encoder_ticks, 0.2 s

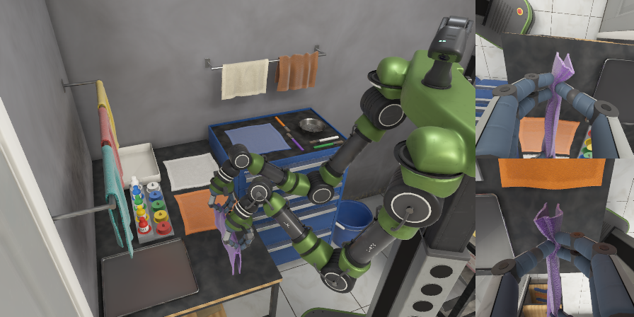R joints -15 22 103 11 -86 165, 605 -57 182, 0 0 -100, -84 -54 0, 0, tips 0 -9 142, 12 9 144, -12 9 144. L joints -22 12 118 -31 -100 -142, 515 104 180, 0 0 -100, 87 49 0, 1, tips 0 9 142, 12 -9 144, -12 -9 144. Torso joints 713. Base. Camera 386 894 1104, 14 -81 -58, -99 -17 0
1874,2299,3217,2173,1069,3930,0,0,-9,142,12,9,144,-12,9,144,1794,2180,3391,1694,905,433,1,0,9,142,12,-9,144,-12,-9,144,713,0,0,2048

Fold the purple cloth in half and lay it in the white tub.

1874,2299,3217,2173,1069,3930,0,0,14,128,12,-10,135,-12,-10,135,1794,2180,3391,1694,905,433,0,0,-15,127,12,11,134,-12,10,135,713,0,0,2048
